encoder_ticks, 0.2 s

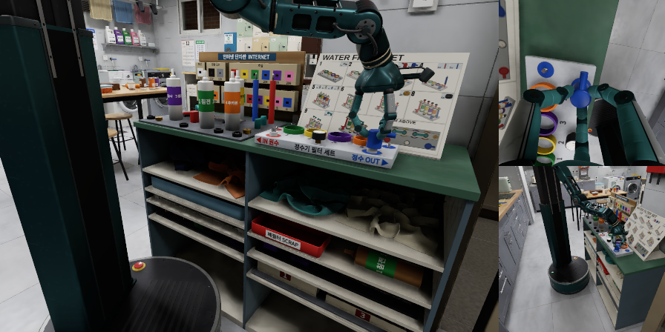R joints 0 35 51 28 -51 127, 643 29 840, 11 -6 -99, -77 -64 -4, 25, tips 0 -22 151, 16 10 151, -19 11 151. Torso joints 744. Base. Camera 384 -621 983, -6 94 -35, 100 7 2
2051,2446,2630,2366,1463,3492,25,0,-22,151,16,10,151,-19,11,151,744,0,0,2048

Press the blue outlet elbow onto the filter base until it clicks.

2050,2437,2661,2359,1450,3501,23,0,10,132,-23,-13,117,21,-11,118,745,0,0,2048
